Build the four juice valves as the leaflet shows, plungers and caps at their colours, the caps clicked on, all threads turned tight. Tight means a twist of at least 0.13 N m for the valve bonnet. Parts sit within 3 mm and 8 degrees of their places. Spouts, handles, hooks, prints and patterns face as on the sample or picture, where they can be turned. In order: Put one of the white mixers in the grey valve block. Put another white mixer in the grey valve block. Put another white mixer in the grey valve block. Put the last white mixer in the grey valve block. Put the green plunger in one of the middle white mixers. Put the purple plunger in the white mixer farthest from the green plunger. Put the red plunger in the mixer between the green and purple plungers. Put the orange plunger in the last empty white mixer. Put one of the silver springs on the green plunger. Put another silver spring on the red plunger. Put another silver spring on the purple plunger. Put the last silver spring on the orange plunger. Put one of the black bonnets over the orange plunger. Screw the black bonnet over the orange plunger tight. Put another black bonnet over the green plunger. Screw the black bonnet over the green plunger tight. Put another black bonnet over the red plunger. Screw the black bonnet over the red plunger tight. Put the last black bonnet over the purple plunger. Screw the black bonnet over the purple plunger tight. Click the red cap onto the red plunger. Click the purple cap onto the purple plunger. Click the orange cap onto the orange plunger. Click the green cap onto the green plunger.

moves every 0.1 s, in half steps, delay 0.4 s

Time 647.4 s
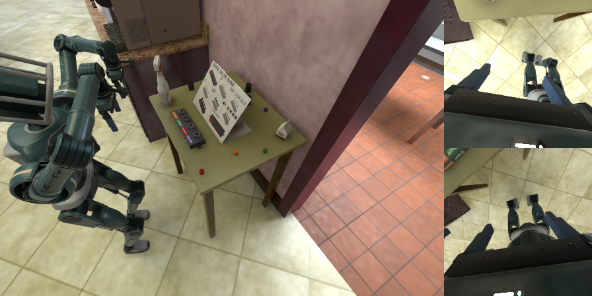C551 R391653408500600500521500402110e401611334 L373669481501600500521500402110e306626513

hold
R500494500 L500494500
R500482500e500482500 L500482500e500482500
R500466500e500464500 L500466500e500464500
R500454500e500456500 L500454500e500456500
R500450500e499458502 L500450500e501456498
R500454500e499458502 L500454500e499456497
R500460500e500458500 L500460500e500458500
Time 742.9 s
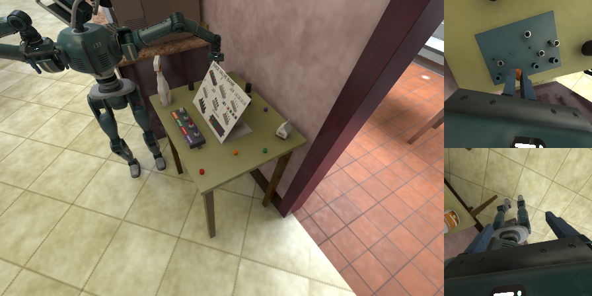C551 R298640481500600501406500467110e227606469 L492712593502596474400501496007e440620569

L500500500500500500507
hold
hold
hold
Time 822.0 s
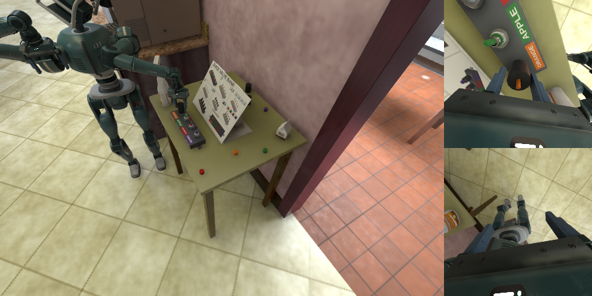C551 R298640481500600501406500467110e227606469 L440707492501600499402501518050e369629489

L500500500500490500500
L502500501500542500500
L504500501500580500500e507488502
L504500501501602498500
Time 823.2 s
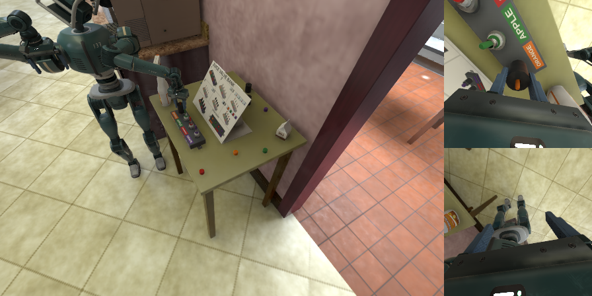C551 R298640481500600501406500467110e227606469 L440707492500600499411500546041e370627489

L502500501501526498500
L502500501499558498500
L502500501499584498500e505484505
L502500501501600498500
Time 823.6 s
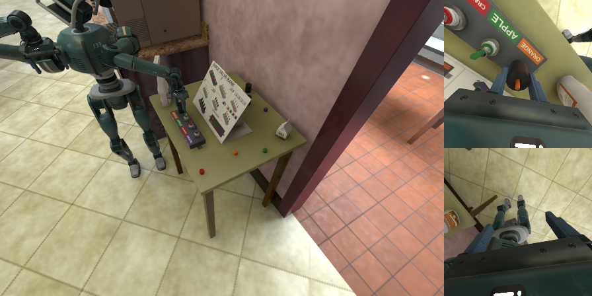C551 R298640481500600501406500467110e227606470 L440708492500600499418501557041e370627489

L502500501499606498500
L501500502499606498500e508480508
L501500502499592498500
L501500502499570498500
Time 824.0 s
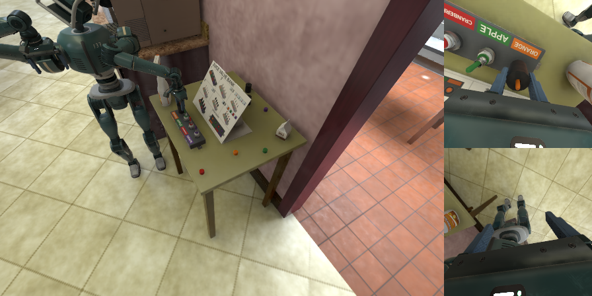C551 R298640480500600501406500467110e227606470 L440708492500600499445501584041e371625490

L501500502499538498500
hold
hold
L501500502500528500500
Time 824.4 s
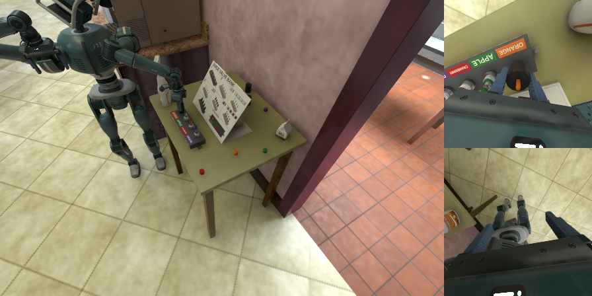C551 R298640480500600501406500467110e227606470 L440708492500600499524501597041e372621492

L501500502500558500500
L501500502499582498500
L501500502500600500500e511476510
L501500502500608500500
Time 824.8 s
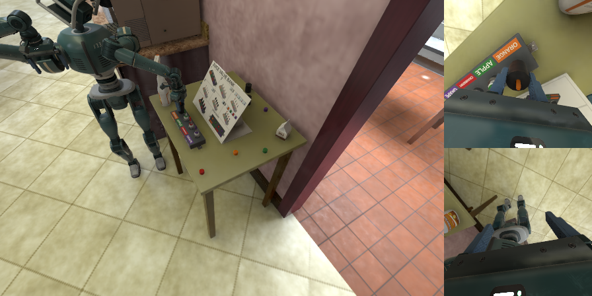C551 R298640480500600501406500467110e227606470 L440708492500600499537501593041e373620492

L499500502500606500500
L499500502500590500500
L499500502500570500500
L499500502500538500500
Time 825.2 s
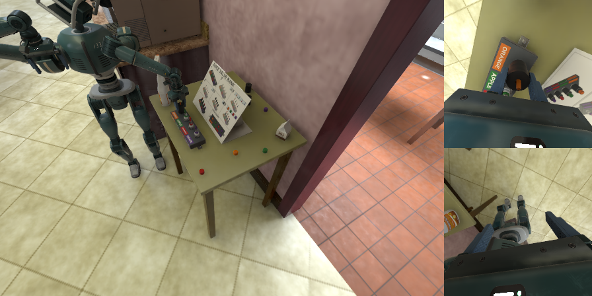C551 R298640480500600501406500467110e227606470 L440708492500600499581500559041e374617493

L501500502500512500500
hold
hold
L499500502500526500500
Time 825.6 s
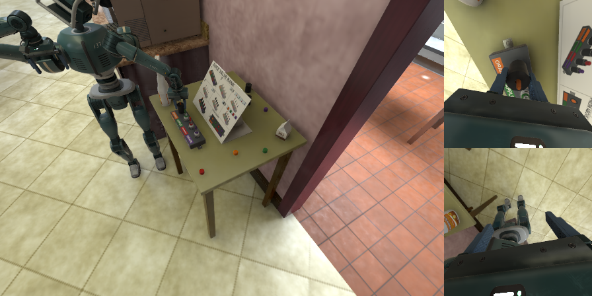C551 R298640480500600501406500467110e227606469 L440708492500600499600500494041e376613495

L499500502500556500500e511482511
L499500502500580500500
L499500502500598500500
L499500502500606500500
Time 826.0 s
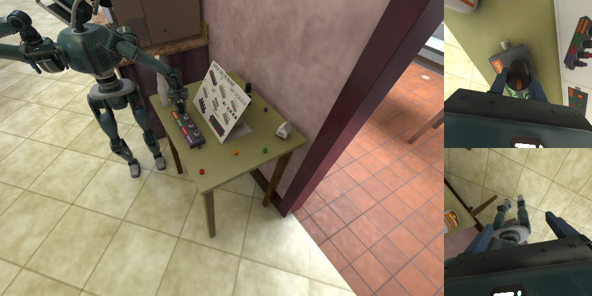C551 R298640480500600501406500467110e227606469 L440708492500600499599500486041e377613495

L498500501500608500500
L496500499500594500500
L494500500500576500494
L496500499500546500500
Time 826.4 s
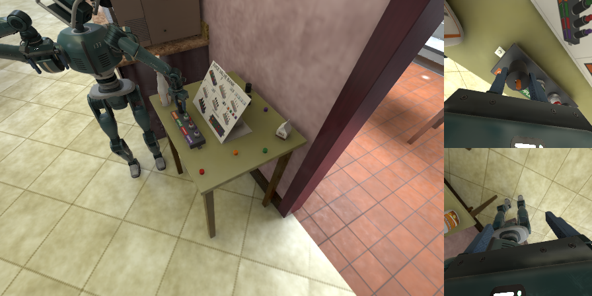C551 R298640480500600501406500467110e227606469 L440708492501600499579499439043e380609498

hold
hold
hold
hold
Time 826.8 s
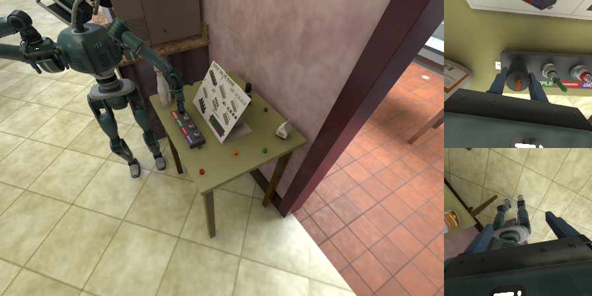C551 R299640481500600501406500467110e227606470 L440708492501600499525499403043e384604502

L496500501500506500511
hold
L498500499
hold
hold
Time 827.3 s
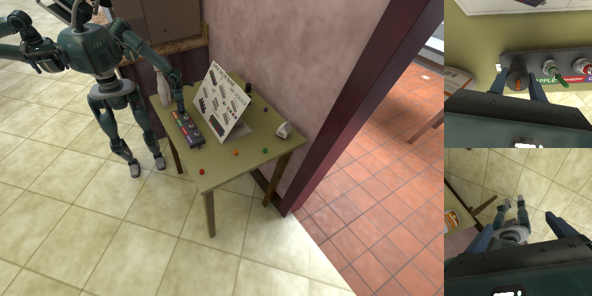C551 R299640481500600501406500467110e227606470 L441708492501600499520499402042e385604503

hold
L500480500
L501456502500498500500
L501430504500492500500
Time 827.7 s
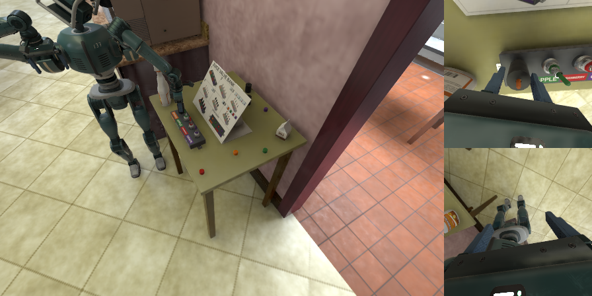C551 R298640481500600501406500467110e227606470 L440708492501600499517499401053e385603503

L500412506500486500500
L499402513500472500500
L501400520501458502500
L503400528501440502500
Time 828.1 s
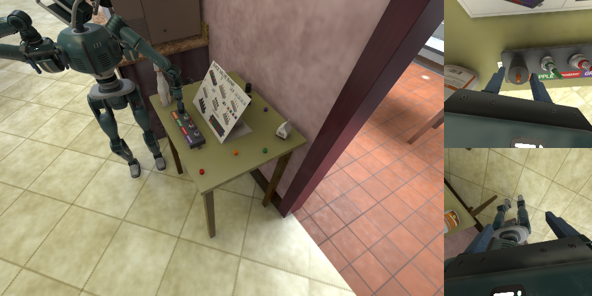C551 R298640481500600501406500467110e227606470 L440699492501600499520499402053e381599505

L505404534500424500500
L505416540500412500500
L506426544500404500500
L506440546500398500500
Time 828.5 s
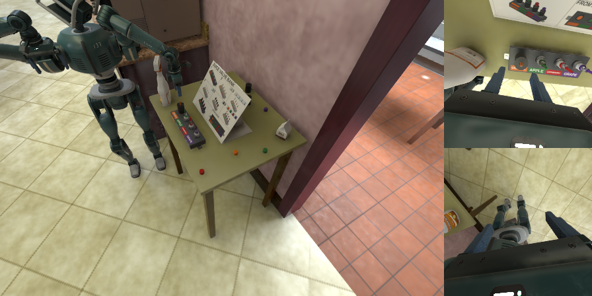C551 R298640481500600501406500467110e227606470 L440679496501600499543499410053e374594508

L506452546501398502500
L506460546501398502500
L506462546500398500500
L504464545500398500500
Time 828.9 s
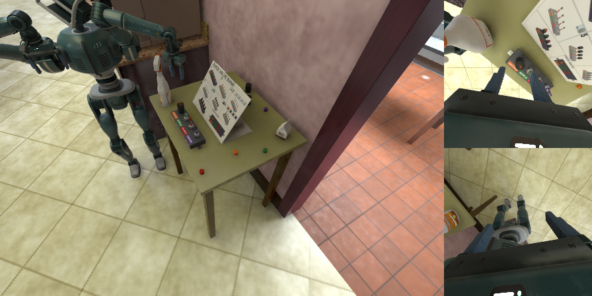C551 R298640481500600501406500467110e227606470 L441661505501600499591498458053e367592510

L504466545501400502500
L506470546502402501500e517508493
L507474542502408499503
L504486532500428500500
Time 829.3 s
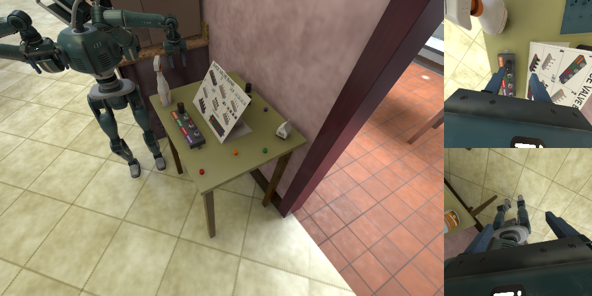C551 R298640481500600501406500467110e227606470 L442652516501600499594500534053e367594508

L501498520500454500500
L501504510500478500500
hold
hold
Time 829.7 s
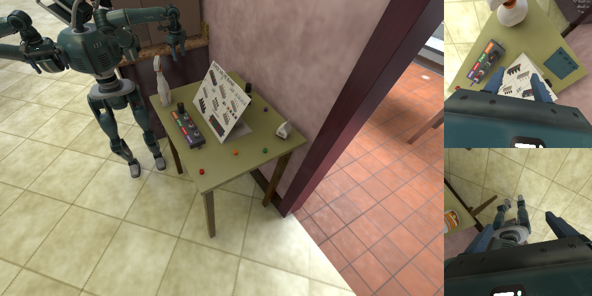C551 R298640481500600501406500467110e227606470 L443646526501600499544500590056e371597506

hold
hold
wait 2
B503498502
B507496504
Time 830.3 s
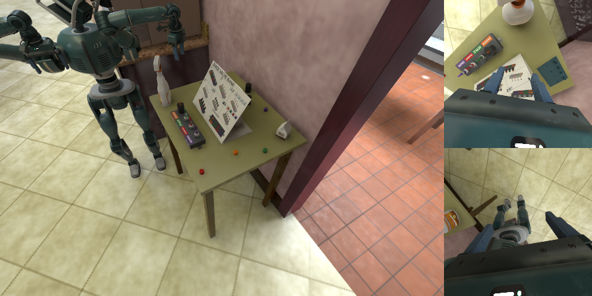C551 R298640481500600501406500467110e227606470 L443646527500600499535500594056e371597505

B510495506
B512494507
B515492509
L500500502 B519491511
B522489513
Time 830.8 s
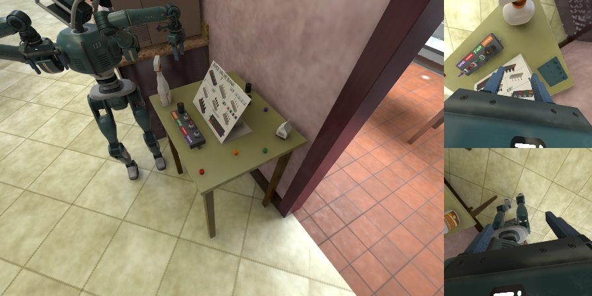C551 R299640478500600501406500466110e227606466 L443646526501600499534500594056e372597503

B525487515
B528486517
B531485518
B533484519
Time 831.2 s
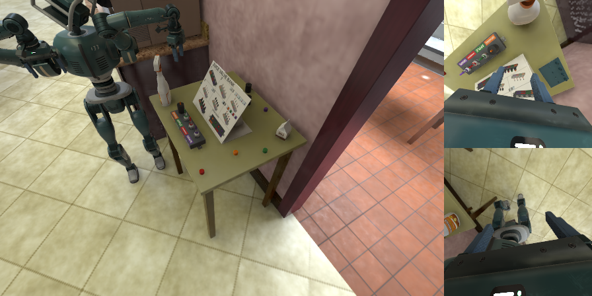C551 R300640470500600501407500463110e229606458 L443646522501600499531501595056e372597498

B536482521
B539481523
B542480525
B544479526
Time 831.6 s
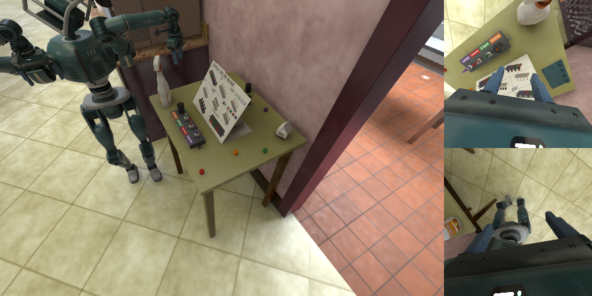C551 R304640453500600501409500458110e233606435 L443646514501600499526501597056e374597485

B546477528
B549476529
B551475530
B553475531
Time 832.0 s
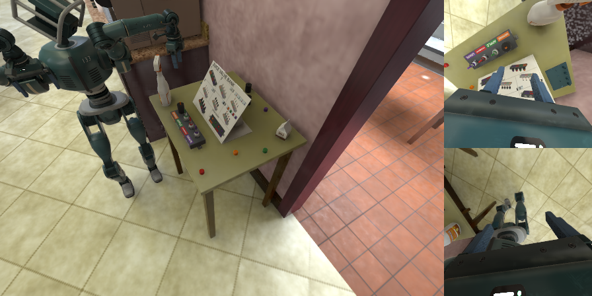C551 R308640436500600501412500452110e239606417 L443646505501600499519501598056e376597474

B555474532
B557473534
B558472535
B560471535
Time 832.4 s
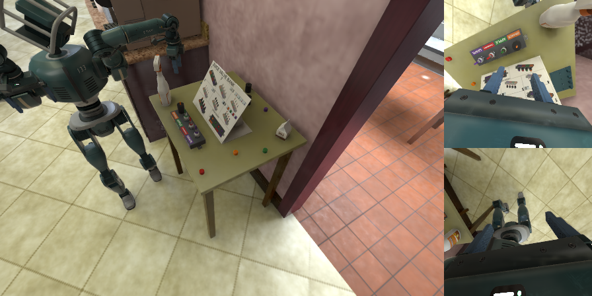C551 R317640412500600501417500444110e249606387 L445646493501600499510501599056e381597456

B562470536
B563470537
B564470538
B565470538
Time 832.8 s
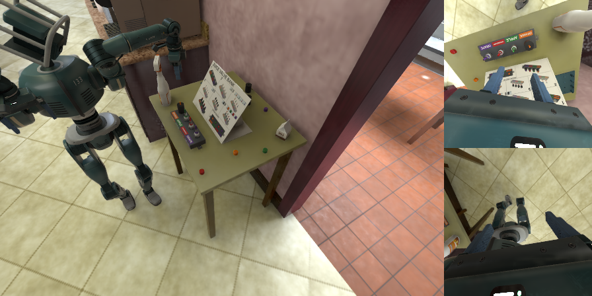C551 R331640382500600501424500435110e269606346 L449646478501600499498501600056e390597431

B566469539
B566468539
B567468539
B568468540
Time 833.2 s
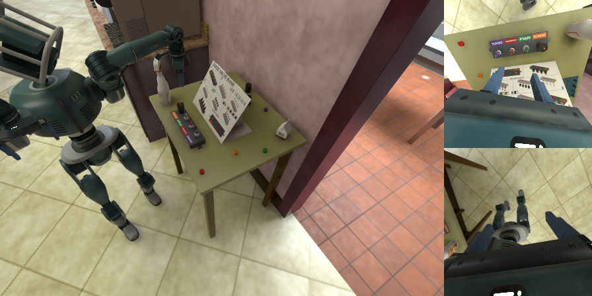C551 R346640358500600501431500427110e285606320 L454646466501600500488501599056e399597416

B568468540
B568468540
B568468540
B567468540
